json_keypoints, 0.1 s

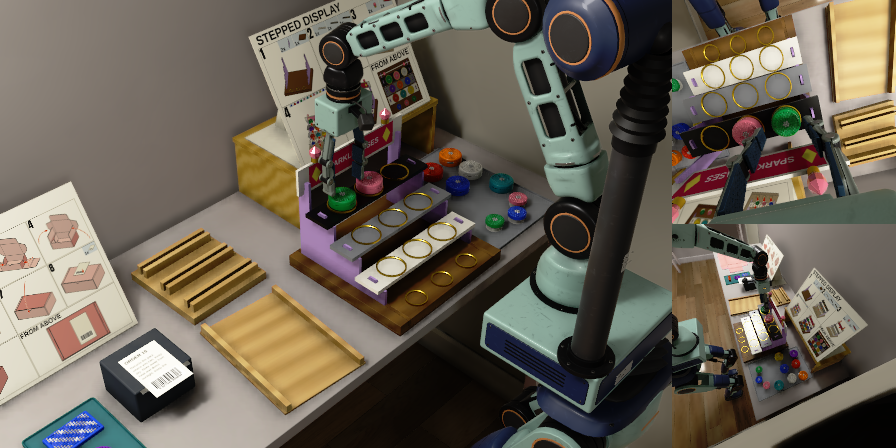R 506 83 217, 0 0 -100, 0 100 0, 67. Base. Camera -510 1113 1206, 56 -56 -61, -71 -70 -1
{"arm": {"points": [505.1, 83.6, 337.3, 505.4, 39.7, 217.4, 505.8, 126.6, 217.2]}, "base": [0.0, 0.0, 0.000]}

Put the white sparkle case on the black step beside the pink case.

{"arm": {"points": [498.0, 56.7, 354.3, 494.9, 13.7, 234.2, 500.6, 100.4, 234.4]}}
